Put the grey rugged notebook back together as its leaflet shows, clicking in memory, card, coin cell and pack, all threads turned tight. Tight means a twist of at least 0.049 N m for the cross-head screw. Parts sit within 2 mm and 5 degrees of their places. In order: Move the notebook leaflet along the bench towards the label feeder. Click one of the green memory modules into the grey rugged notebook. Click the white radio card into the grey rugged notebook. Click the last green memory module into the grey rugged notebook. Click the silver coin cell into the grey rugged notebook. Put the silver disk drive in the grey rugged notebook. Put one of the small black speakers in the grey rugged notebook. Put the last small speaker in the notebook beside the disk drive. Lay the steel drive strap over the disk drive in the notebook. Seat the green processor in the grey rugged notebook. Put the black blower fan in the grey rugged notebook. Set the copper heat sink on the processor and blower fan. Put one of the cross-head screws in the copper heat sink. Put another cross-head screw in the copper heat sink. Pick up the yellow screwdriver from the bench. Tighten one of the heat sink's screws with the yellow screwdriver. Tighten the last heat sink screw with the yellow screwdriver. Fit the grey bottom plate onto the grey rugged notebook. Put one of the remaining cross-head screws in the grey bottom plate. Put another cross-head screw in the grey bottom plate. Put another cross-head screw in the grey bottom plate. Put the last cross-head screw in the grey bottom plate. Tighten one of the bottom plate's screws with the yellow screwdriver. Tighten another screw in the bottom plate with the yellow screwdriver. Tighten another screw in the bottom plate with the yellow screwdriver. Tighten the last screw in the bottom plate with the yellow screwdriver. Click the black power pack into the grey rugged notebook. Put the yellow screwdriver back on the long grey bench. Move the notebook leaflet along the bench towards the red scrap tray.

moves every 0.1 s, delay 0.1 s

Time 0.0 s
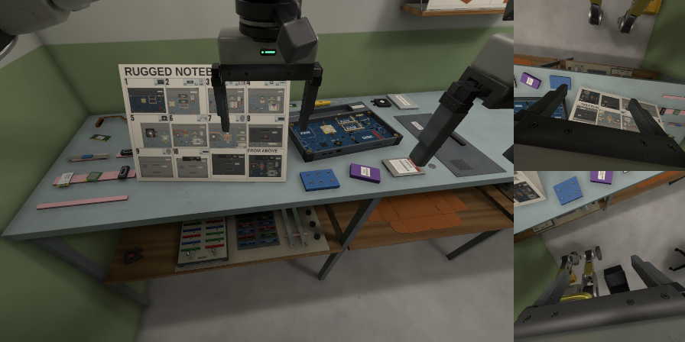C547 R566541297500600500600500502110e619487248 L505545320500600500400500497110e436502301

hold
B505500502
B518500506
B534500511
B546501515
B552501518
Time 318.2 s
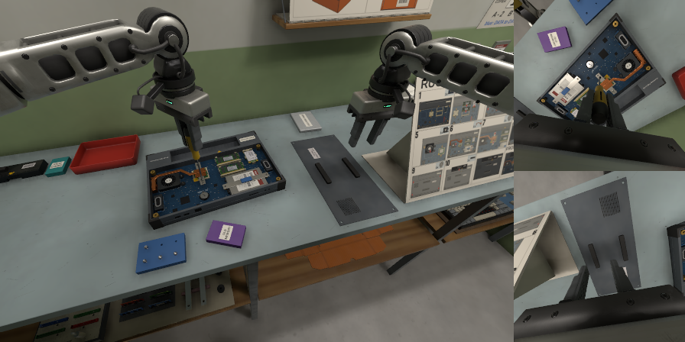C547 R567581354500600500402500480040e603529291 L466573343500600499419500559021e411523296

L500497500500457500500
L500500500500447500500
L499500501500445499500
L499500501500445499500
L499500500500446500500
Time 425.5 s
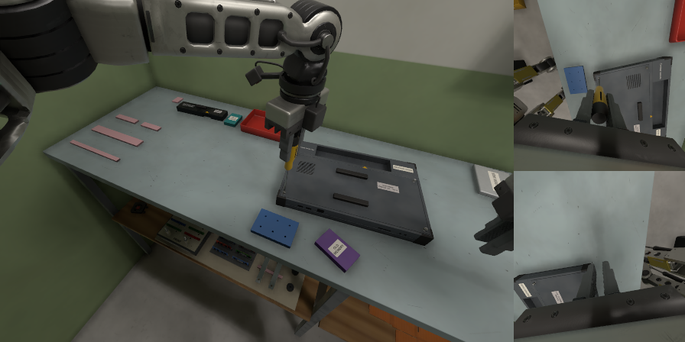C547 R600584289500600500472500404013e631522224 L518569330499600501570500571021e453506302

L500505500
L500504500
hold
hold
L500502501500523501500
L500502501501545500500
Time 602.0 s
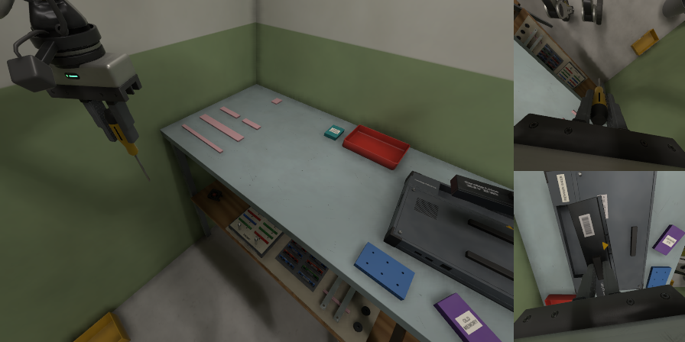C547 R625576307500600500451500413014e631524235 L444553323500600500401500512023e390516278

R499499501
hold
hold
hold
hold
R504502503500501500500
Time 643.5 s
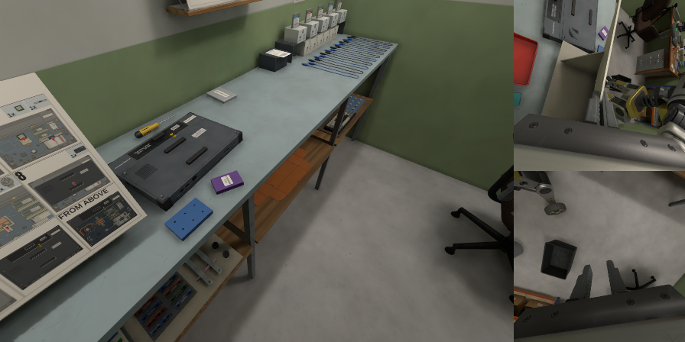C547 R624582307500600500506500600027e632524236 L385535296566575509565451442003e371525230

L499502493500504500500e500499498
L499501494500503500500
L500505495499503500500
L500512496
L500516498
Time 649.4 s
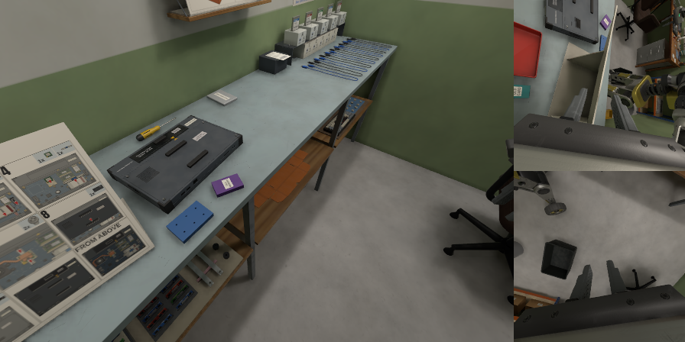C547 R624585307500600500506500600027e631525236 L375543292566575504561450438045e371522229

Re501518500 L489489501499501504535e505473505
Re500506500 L484479504499501510500e508458508
Re500495500 L480477506499503517500e511444510
Re500490501 L476482509498504525500e515438511
L474488510498504531500e518436507
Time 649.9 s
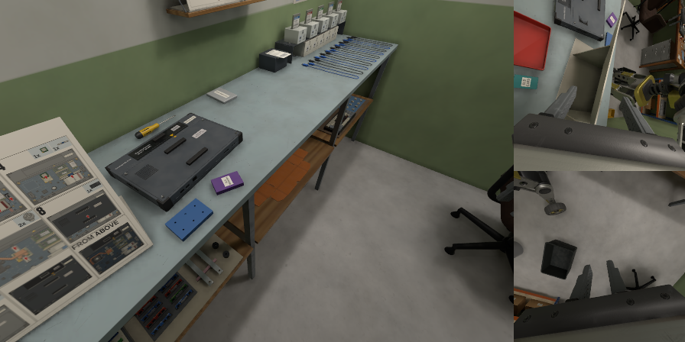C547 R625582307500600500506500600027e632526236 L368539289561579506565454440080e373513227

L474496508497503532500e518447504
L476501502498501527500e513469497
L477503498499500522500
L480502498499500520500
L486501499499499515500
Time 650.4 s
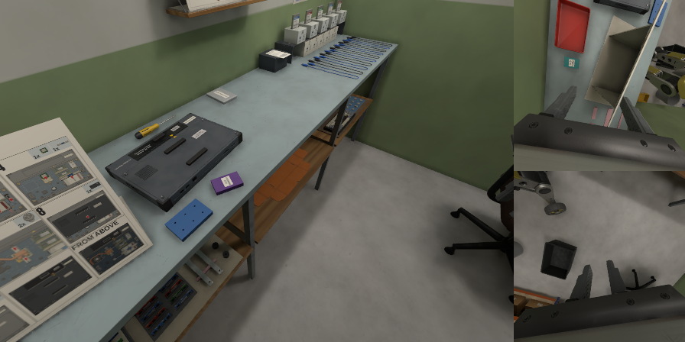C547 R624583307500600500506500600027e632524236 L356537291516599501578488438080e380491227

L491500500500499509500
L495500500500500505500
hold
hold
hold
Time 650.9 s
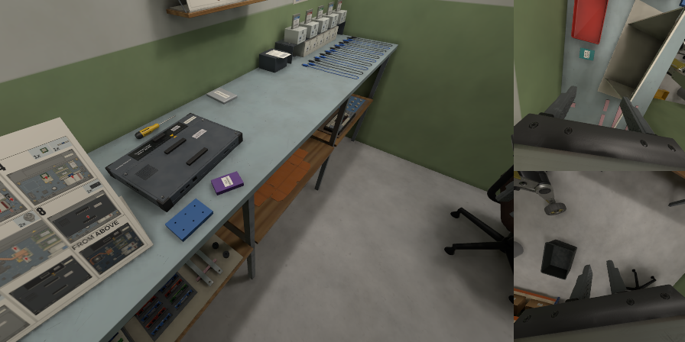C547 R624583307500600500506500600027e632524236 L351537291500600500579500439080e381488226

hold
hold
hold
hold
hold
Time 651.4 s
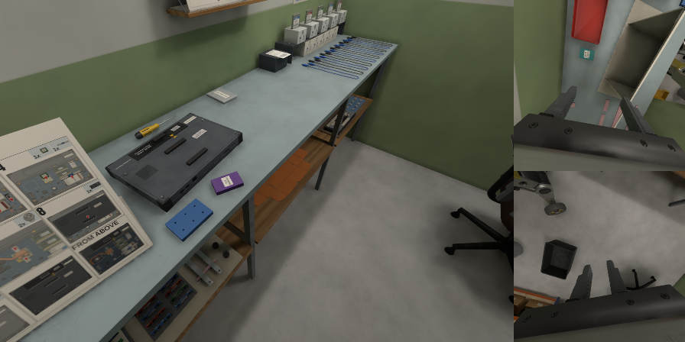C547 R624583307500600500506500600027e631524236 L351537291500600500579500439080e381488226

hold
hold
hold
hold
hold
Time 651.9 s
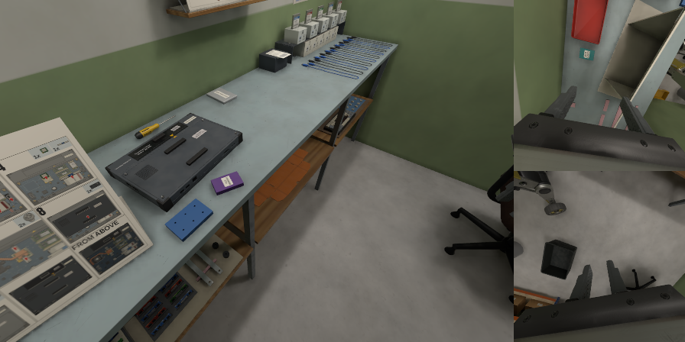C547 R624583307500600500506500600027e631524236 L351537291500600500579500439080e381488226

done
